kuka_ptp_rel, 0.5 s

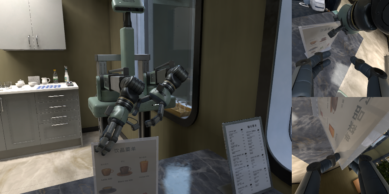R joints 6 95 244 -37 -69 1, 796 -382 277, 36 -60 -71, 92 11 37, 0, tips 0 -8 144, 12 8 146, -12 8 146. L joints -17 98 229 46 -74 58, 701 -205 327, 14 -76 -63, -75 -50 44, 48, tips 0 33 145, 12 -32 146, -12 -32 146. Torso joints 637. Camera 1380 -482 557, -90 39 -20, 40 92 -1

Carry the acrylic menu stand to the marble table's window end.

R: PTP_REL {A1 3.43, A2 0.31, A3 -25.4, A4 11.42, A5 10.42, A6 -19.95}
R: SET_thumb({thumb_x 0.0, thumb_y -0.7, thumb_z 1.0})
R: SET_index({index_x 0.0, index_y -0.9, index_z -1.2})
